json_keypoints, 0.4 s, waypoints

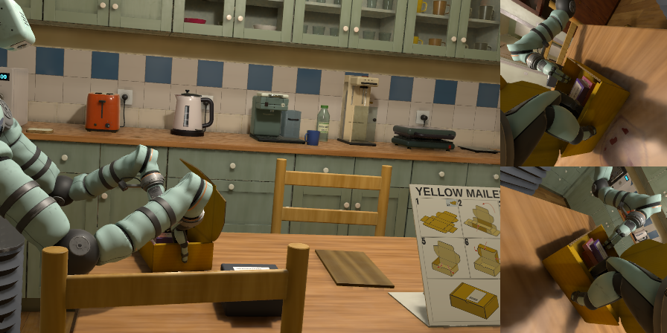R 564 -134 35, 19 2 -98, -9 100 0, 9, tips 14 30 104, 16 51 105, 4 51 105. L 555 87 48, 32 2 -95, -3 100 1, 8, tips 13 -29 104, 18 -49 105, 4 -50 104. Base. Camera 245 -1484 460, 33 94 -14, 95 -32 8
{"right": {"points": [541.5, -136.3, 153.3, 565.5, -148.1, 35.4, 562.9, -119.4, 35.5], "thumb": [13.8, 29.5, 104.4], "index": [15.6, 51.1, 105.4], "middle": [3.6, 50.8, 104.6]}, "left": {"points": [517.5, 84.7, 162.0, 554.9, 100.7, 48.3, 555.8, 72.5, 48.1], "thumb": [13.3, -28.6, 104.2], "index": [18.1, -49.4, 104.8], "middle": [4.1, -49.5, 104.0]}, "base": [0.0, 0.0, 0.000]}

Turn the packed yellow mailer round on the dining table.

{"right": {"points": [541.5, -136.2, 153.3, 565.8, -151.4, 35.4, 562.6, -115.9, 35.6], "thumb": [13.8, 24.8, 104.2], "index": [16.6, 53.8, 105.4], "middle": [3.6, 53.5, 104.6]}, "left": {"points": [517.5, 84.8, 162.2, 554.7, 103.2, 48.4, 555.8, 70.5, 48.2], "thumb": [13.3, -26.5, 103.4], "index": [18.2, -51.5, 105.4], "middle": [4.1, -52.5, 104.2]}, "base": [0.1, 0.1, 0.000]}
